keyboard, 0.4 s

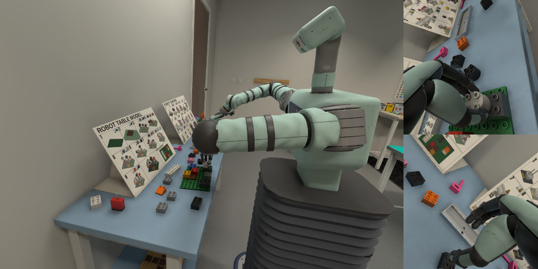R 92 351 1090, 0 100 0, -99 0 12, 46, tips 12 10 104, 17 68 105, 3 69 105. L 45 436 816, 1 100 1, 40 0 -92, 24, tips 13 -20 104, 18 -56 105, 4 -57 105. Base. Camera 483, 2 33 94, 100 -5 0

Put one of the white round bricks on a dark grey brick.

L> f5 x15
